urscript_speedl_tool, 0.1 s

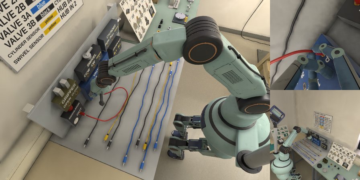R -202 707 404, -38 91 15, -86 -41 31, 16, tips 0 28 100, 10 -3 143, -9 -4 143. Base. Camera 787, 1 86 51, 100 -1 0

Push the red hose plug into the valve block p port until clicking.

speedl(in_tool([-0.002, 0.006, 0.002, 0.00, 0.00, 0.00]), a=5)
rq_move(225)
set_thumb([0.000, 0.000, 0.000])
set_index([0.000, 0.000, 0.000])
set_middle([0.000, 0.000, 0.000])
set_base([0.000, 0.000, 0.00])
